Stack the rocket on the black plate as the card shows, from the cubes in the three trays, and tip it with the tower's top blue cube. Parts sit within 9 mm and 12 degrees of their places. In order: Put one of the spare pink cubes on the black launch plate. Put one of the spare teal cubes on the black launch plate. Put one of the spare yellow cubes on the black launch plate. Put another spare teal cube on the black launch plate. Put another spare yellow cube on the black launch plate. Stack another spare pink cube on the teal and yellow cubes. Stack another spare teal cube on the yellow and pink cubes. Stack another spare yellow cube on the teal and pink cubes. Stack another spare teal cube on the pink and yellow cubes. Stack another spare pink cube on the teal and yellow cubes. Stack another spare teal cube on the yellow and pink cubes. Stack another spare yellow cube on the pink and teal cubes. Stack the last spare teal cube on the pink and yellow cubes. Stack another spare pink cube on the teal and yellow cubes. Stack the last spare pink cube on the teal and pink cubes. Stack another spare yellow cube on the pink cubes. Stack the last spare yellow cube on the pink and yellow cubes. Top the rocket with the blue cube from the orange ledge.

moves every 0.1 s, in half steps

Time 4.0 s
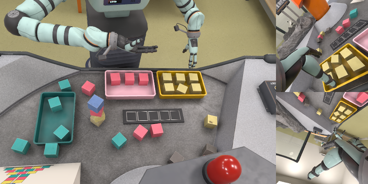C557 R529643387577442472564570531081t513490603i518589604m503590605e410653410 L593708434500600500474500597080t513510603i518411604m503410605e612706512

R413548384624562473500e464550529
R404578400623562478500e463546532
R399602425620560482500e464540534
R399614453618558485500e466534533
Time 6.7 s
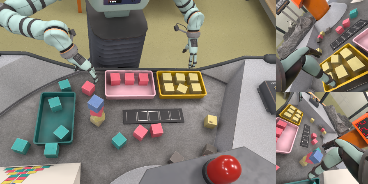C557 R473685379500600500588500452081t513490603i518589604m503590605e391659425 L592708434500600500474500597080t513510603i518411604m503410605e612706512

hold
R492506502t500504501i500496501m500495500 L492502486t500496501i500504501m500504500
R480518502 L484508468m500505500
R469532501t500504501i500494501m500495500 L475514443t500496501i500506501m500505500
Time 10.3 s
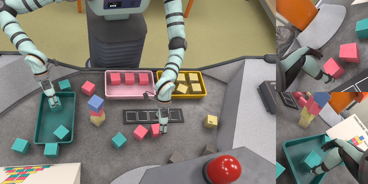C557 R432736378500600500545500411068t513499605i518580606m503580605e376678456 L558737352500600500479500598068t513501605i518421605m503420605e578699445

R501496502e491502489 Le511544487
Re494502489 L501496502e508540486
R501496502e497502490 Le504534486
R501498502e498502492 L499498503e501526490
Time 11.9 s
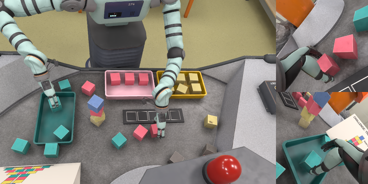C557 R432737378501600500545500411068t513499605i518580606m503580605e374678454 L557748352500600500478500598063t513499605i518422605m504423605e580713444

Lt500489500i500511500m500511500
Lt500495500i500503500m500502500
Lt501481498i500511499m500506499
L501498502t500501500i500504500m500504500
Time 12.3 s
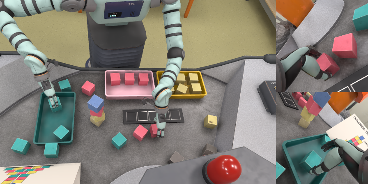C557 R432737378501600500545500411068t513499605i518580606m503580605e374678454 L558749352500600500478500598046t513489605i518430605m504429605e580713444

Lt500488498i500509499m500506499
Lt502472493i499519496m500510498
Lt503460487i499524494m500512497
L502494504t503466490i499521496m500511498
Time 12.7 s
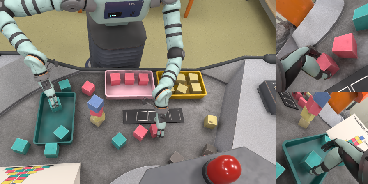C557 R432737378501600500545500411068t513499605i518580606m503580605e374678454 L558749352500600500478500598043t513488604i517432605m503432605e580713444

L504480507t502469492i500521496m500512498
L510468515500502500500t502475494i500517497m500510498
L532466537500506500500t501482497i500513498m500508499
L545470562501510502500t500487498i500510499m501506499
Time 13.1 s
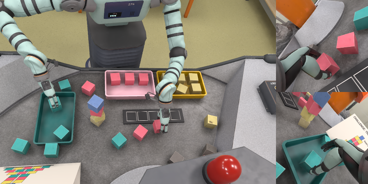C557 R432737378501600500545500411068t513499605i518580606m503580605e374678454 L562743357500600500482500598044t513489604i517432605m503432605e584715447

L518474579501512502500t500490499i500507499m501504499
L480478584500512500500t500492500i500505500e522532545
L461482565500510500500t500493500m500503500
L458488544503508501500t500487499i500507500m500504500
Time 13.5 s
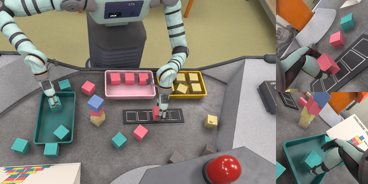C557 R432737378501600500545499411068t513499605i518580606m503580605e374678454 L558739372500600499490501599046t513491605i517432605m504432605e590722457

L474492523t501481497i500511499m500506499
Lt502474494i500516497m500509498
hold
L501498502t502478496i499514498
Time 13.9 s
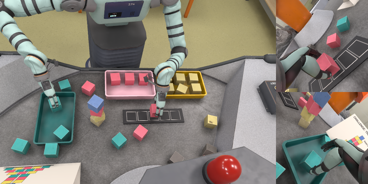C557 R432737378501600500545500411068t513499605i518580606m503580605e374678454 L556739374500600500491500600044t513489605i518433605m504432605e588723457

Lt501481497i499512498m500507499
Lt501484498i500510499m500506499
Lt501487498i500508499m500505499
L500498500t501488498i500507499m500504499
Lt501489499
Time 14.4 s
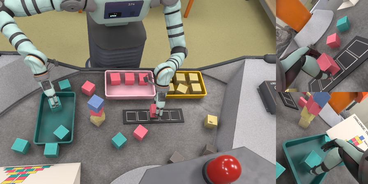C557 R432737378501600500545500411068t513499605i518580606m503580605e374678454 L556739374500600500491499600045t513490604i518432605m504432605e588723457

Lt501485498i500509499m500505499
Lt501481497i500512499m500507499
Lt501479496i500513498
R499506503501500502500 L501506502
R499526503 L501524502499498498500t501480497i499512498
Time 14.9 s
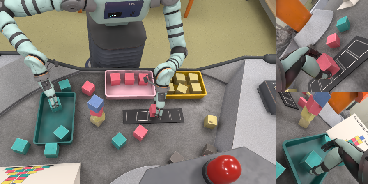C557 R432738378500600500545500411068t513499605i518580606m503580605e374679454 L556740374500600501491499600044t513489604i518433605m504432605e588723457

R498540501 L501534502t501482498i499511499
R499542503 L501530502497500499500t501483498m500506499
R499534503t500505500i500496500m500495500 L501520502t501484498i500510499
R501518502 L502510504t501485498i500509499m500505499
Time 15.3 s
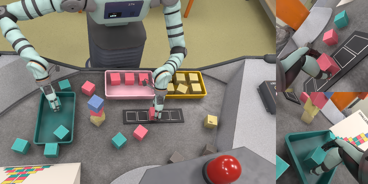C557 R432747378500600500545500411066t513500605i518579606m504579605e375686454 L556747373501600499490501599045t513490605i518432606m503432605e588724459

R501506502t500509500i500492500m500491500 Lt500492500i500505500m500503500
Rt500510500i500489500m500490500 L501500502t500500501i499500500m500501500
Rt500510500i500495500m500497500 Lt500501500i500499500m500499500
Rt499500500i500501500m500499500 Lt500501500i500499500m500498500
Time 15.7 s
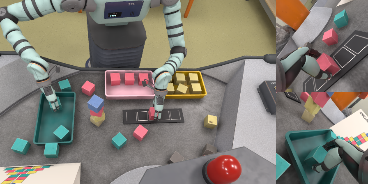C557 R432748378500600500545500411047t513509605i518569606m504569605e375687454 L556747373501600499490501599047t513491605i517431606m503431606e588724460

Rt500508499i500494499m500496499 Lt500502500i500498500m500498500
Rt502524495i500482497m500489498 Lt500502500i500497500m500497500
Rt504539488i499473494m500485497 Lt500507500i500493500m500493500
Lm500494500
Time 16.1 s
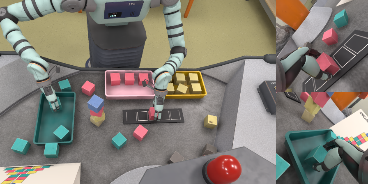C557 R432748378500600500545500411044t513511604i518568605m503568605e375687454 L556748373501600499490501599055t513494605i517427606m503427606e588725460

Rt503535490i499477495m500486497 Lt500504500
Rt502529493i500481497m500489498
R501486502t501521496i501486498m501492499 L501490502
R503470501t500516497i501490499m501494499 L501480502
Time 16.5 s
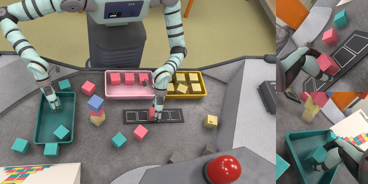C557 R432747378500600500545500411044t513511605i517568605m503568605e375686454 L556747373501600499490501599062t513498605i518423606m503423606e588724460

R509448495500502500500t500512498i500493499m501495499 L502466504500504500500
R518426483500504500500t500509499i500495499m500496499 L503452505500510500500
R536416462500506500500t500507500i500496500e514472447 L509448516500522500500t500498500i500502500m500502500
R559414438500506500500t500510499i500494499m500495499e531494419 L516454530500536500500
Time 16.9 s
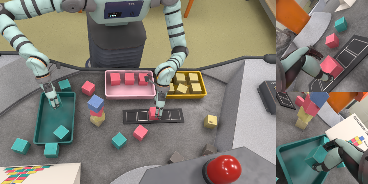C557 R435736375500600500543500410046t513510604i518568605m504568605e376679448 L556740374501600499496501600062t513498605i518423606m503423606e591722458

R575422420500508500500t500516498i499491499m500494499e550518400 L522464540500544500500t500501500i500499500m500501500
R580434410500508500500t501523496i499487498m500492498e570536391 L524474544501546502500t500491500i500506500m500504499
R587444406498508501500t501523496 L523482546503548501500t500500499i500501500m500501500
R594450409497508499500 L523486546501550502500t500495500i500503500m500503500
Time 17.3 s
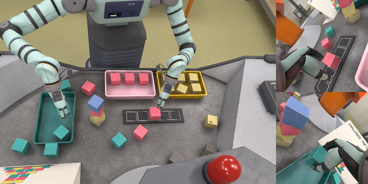C557 R453720354499600501537502407044t513510604i517567605m503568605e390684425 L561733384501600499533501595053t513493605i518428606m503427605e601720464

R603450422497510499500t502521497m500492499 L523492546501548502500t500503499i500498499m500499500
R614448442497510499500t502520497i500488499 L524494544501548502500t500502500i500498500
R621448467497510499500t501519497i500489499m500493499 L524494544503548501500i500498500
R625448499497510499500t501517497i500490499 L522494545502548499500m500499500
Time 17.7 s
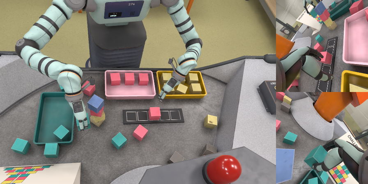C557 R473710341500600501531501405044t513510605i517567605m503568605e413684406 L566732392500600499561501579057t513495605i518426605m503426605e610717471

R624448530497510499500t501516498 L523498546500548500500e522492520
R618450556498508501500t500515498i500491499m500494499 L523498546501548502500e519494517
R610462574498508501500 L523500546503548501500e519488514
R604476584499510498500 L523502546503548501500e519486514
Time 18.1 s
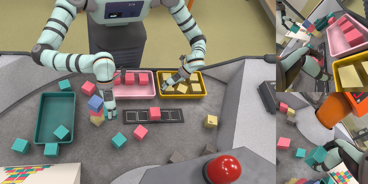C557 R503700350499600500523500403045t513510605i518568605m503568605e431679397 L571732403500600499587500549058t513496605i518425605m503426605e615714476

R597504586499510498500 L523506546503546501500e515488515
R587544580500508500500 L522512545502542499500
R570580564502508499500 L518518536500536500500
R548608546502508499500 L510520522500528500500
